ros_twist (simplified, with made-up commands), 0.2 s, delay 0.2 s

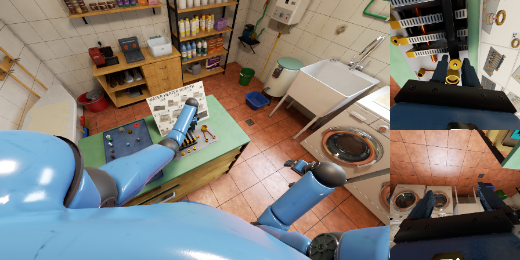R 390 -410 1106, 37 -23 -90, 53 85 1, 94. L 641 160 953, 0 0 -100, 93 37 0, 32. Base. Camera 100 16 1718, 55 13 -82, 23 -97 0

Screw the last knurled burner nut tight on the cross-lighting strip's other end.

right_twist: {linear: {x: 0.000, y: 0.000, z: 0.000}, angular: {x: 0.00, y: 0.00, z: 0.00}}
right_gripper: {position: 0.094}
left_twist: {linear: {x: 0.001, y: -0.002, z: 0.000}, angular: {x: 0.00, y: 0.00, z: 2.20}}
left_gripper: {position: 0.033}
cmd_vel: {linear: {x: 0.000, y: 0.000}, angular: {z: 0.00}}
